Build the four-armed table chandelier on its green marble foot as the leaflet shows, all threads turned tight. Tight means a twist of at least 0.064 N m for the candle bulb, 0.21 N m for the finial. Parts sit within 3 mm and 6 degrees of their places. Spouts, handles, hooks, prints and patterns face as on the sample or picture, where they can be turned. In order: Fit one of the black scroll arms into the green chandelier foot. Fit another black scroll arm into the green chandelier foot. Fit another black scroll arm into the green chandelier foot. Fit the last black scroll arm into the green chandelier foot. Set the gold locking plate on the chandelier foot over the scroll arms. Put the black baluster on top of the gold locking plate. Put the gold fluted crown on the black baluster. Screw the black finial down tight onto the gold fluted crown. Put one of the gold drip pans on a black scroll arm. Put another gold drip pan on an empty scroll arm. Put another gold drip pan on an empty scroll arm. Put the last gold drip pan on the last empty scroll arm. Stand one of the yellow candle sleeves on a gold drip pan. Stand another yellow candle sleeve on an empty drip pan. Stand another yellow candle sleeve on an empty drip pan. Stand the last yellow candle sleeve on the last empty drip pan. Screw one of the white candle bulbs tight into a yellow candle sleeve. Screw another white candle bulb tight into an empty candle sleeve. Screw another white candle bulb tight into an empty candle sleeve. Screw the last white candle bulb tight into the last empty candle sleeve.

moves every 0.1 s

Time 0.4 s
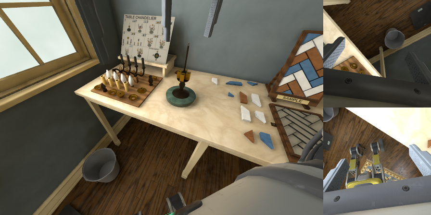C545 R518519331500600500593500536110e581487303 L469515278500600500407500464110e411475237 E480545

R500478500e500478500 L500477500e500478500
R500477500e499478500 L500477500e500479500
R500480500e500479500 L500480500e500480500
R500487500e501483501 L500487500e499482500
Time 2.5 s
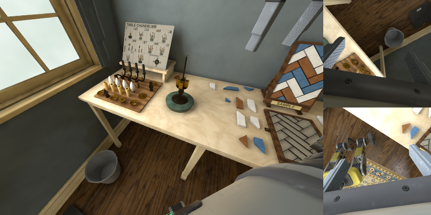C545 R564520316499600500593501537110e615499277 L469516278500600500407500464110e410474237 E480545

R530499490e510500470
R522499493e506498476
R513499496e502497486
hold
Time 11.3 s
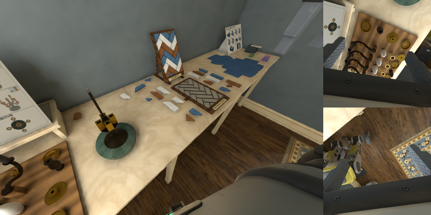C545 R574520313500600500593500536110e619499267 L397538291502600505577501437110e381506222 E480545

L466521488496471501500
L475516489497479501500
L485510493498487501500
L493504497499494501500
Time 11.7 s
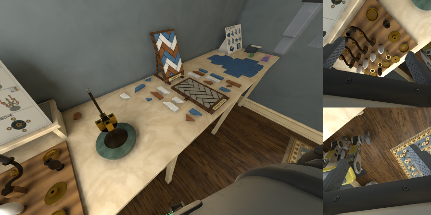C545 R574520313500600500593500536110e619499267 L385546286500600500595500468110e379511217 E480545

hold
L500500500
L501500500500500500500
hold
E508500
E529499
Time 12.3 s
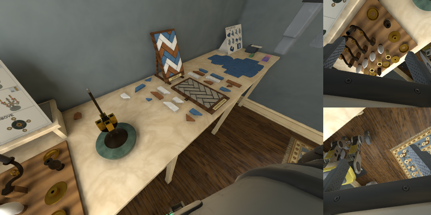C545 R574520312500600500593500536110e619499266 L385546286500600500595500468110e378511217 E480545

E561498
E594497
E620496
E634496
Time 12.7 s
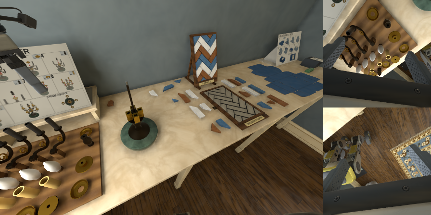C545 R599520282500600500600500502110e625499224 L413546323500600500578500437110e382511261 E500545

E634496
E620496
E593497
E557498
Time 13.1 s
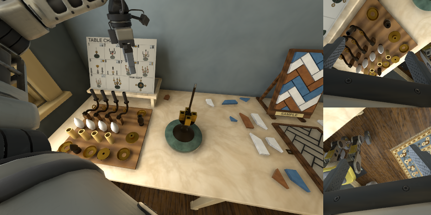C544 R613521225500600500587500450110e605499161 L475547356500600500535500406110e416512318 E531544

hold
hold
hold
hold
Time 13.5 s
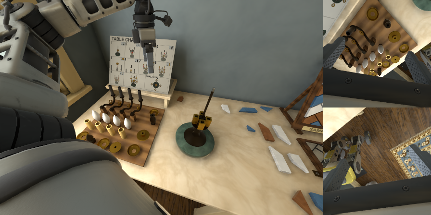C544 R612521214500600500581500442110e598499152 L487547358500600500525500403110e425512326 E536544

hold
hold
L496505504500500500460
L492512508500500500460
L487523514500500500460
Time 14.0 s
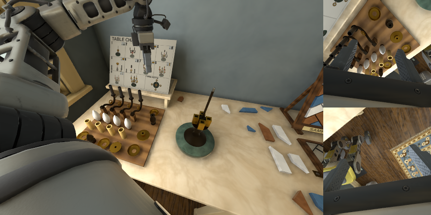C544 R612521214500600500581500442110e598499152 L485549359500600500525500403070e424513326 E536544

L482531520500500500466
L479536523
L478537523499500501500
L479538523
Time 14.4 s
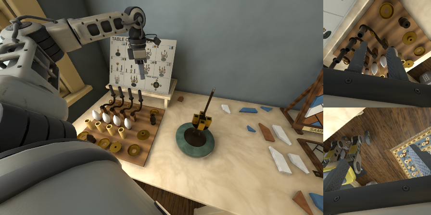C544 R612521214500600500581500442110e598499152 L475566370499600499525499403036e421519325 E536544

L480539522
L482540519500500500500
L485538515
L491529510
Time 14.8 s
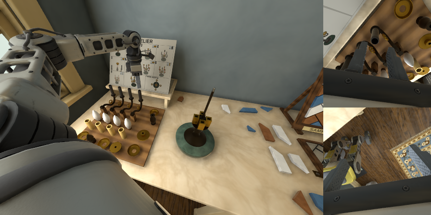C544 R612521214500600500581500442110e598499152 L468583377499600498525498403036e420525325 E536544

L496519504
L500509501
hold
hold
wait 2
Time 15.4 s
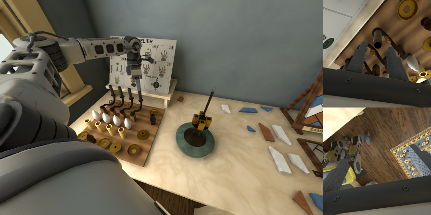C544 R612521214500600500581500442110e598499152 L468587378499600498525499403036e420526325 E536544

L500506500
L500513500499500500500
L500520499
L500525499
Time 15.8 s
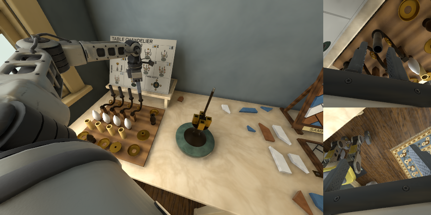C544 R612521214500600500581500442110e598499152 L468592378499600497525498403036e420527326 E536544

L500525499e503504502
L500522500e503503502
L500516500500500499500e502502501
L500511500
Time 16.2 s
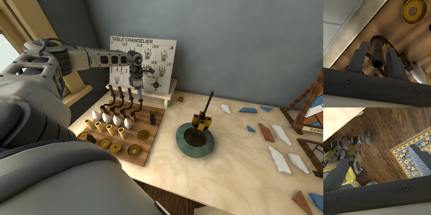C544 R612521214500600500581500442110e598499152 L468602378500600497525497403036e422529327 E536544

L500505500
hold
hold
L500499500500500500464
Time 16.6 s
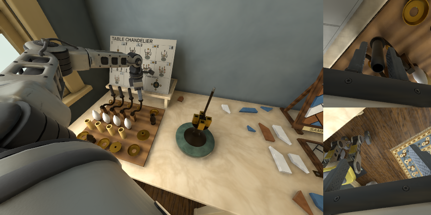C544 R612521214500600500581500442110e598499152 L468603378500600497525497403036e422529327 E536544

hold
L500500500
hold
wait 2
L500495500
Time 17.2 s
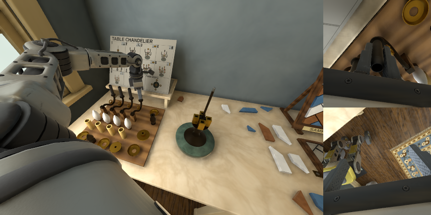C544 R612521214500600500581500442110e598499152 L468603378500600497525497403019e422529327 E536544

L500489500
L500484501
L500485501
L500485500
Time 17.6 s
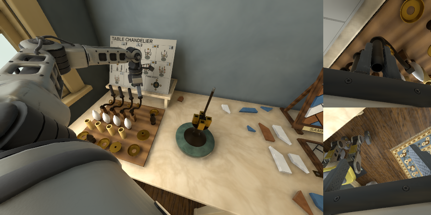C544 R612521214500600500581500442110e598499152 L468597378500600497525497403019e421528326 E536544

L500484500
L500484500
L502482499
L508480496
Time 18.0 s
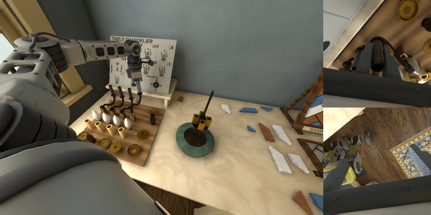C544 R612521214500600500581500442110e598499152 L468589377500600497525497403019e420526325 E536544

L515477491500502500500
L527475485500506500500
L536475480500510500500
L542477478500513500500
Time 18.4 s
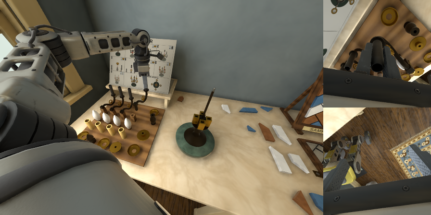C544 R612521214500600500581500442110e598499152 L481579371500600498514498401019e423523327 E536544

L544480478500515500500e523487509
L545481478500516500500e527485509
L546482478499517500500e531486509
L546484479500518500500
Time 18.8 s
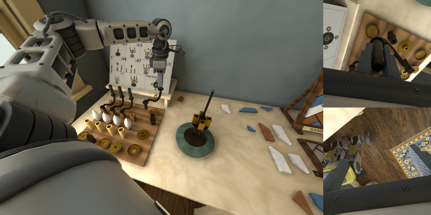C544 R612521214500600500581500442110e598499152 L502571361499600498489498401019e435518331 E536544

L545485481500518500500
L544485482500518500500
L544485483500518499500
L544487484500518499500
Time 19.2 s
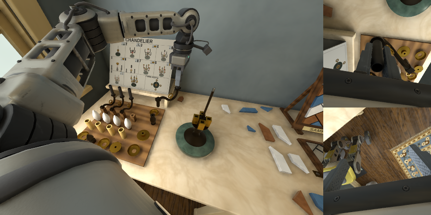C544 R612521214500600500581500442110e598499152 L519565354499600499465498406019e451514334 E536544

L543487485500518500500
L543487486500519500500
L543487486500519499500e541490493
L544488485500518499500e542491490
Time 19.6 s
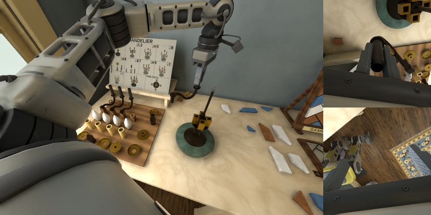C544 R612521214500600500581500442110e598499152 L541559348499600499437499423019e469510333 E536544

L544488483500518500500
L544490481500518500500
L544490478501518499500
L543492472501518499500
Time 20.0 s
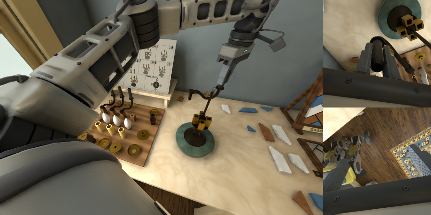C544 R612521214500600500581500442110e598499152 L561554339499600500418499443019e489509326 E536544

L540494467500517500500
L535497462500516500500
L529501457500516499500
L519510457500514499500
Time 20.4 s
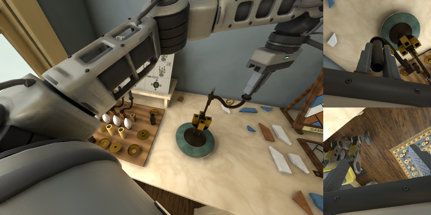C544 R612521214500600500581500442110e598499152 L576554321500600500406500466019e504509317 E536544

L510518461500511500500
L501520476500507500500
L495517490500503500500
L495510498499501500500
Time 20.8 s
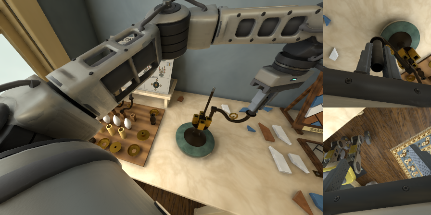C544 R612521214500600500581500442110e598499152 L576562312500600500403500475019e505512317 E536544

hold
L500499500
hold
hold
L500503500
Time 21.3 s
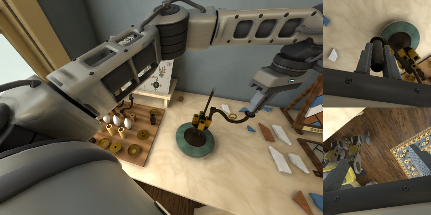C544 R612521214500600500581500442110e598499152 L576563312500600499403500475019e504512318 E536544

L499507499501501501500
L499509499
L500510500
L500514500
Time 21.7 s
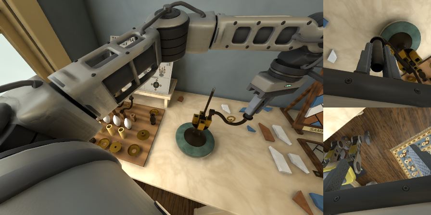C544 R612521214500600500581500442110e598499152 L576566312499600500403499475019e504514318 E536544

L500518500
L500515501
L499509500
L500504500
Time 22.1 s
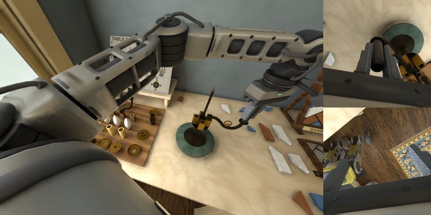C544 R612521214500600500581500442110e598499152 L576573312499600500403499475019e504517319 E536544

hold
hold
hold
L500500500500500500517
hold
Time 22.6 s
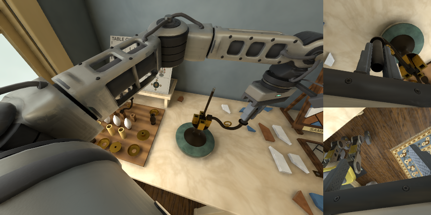C544 R612521214500600500581500442110e598499152 L576573312499600500403499475026e505517319 E536544

hold
hold
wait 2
L500495500
L500489500
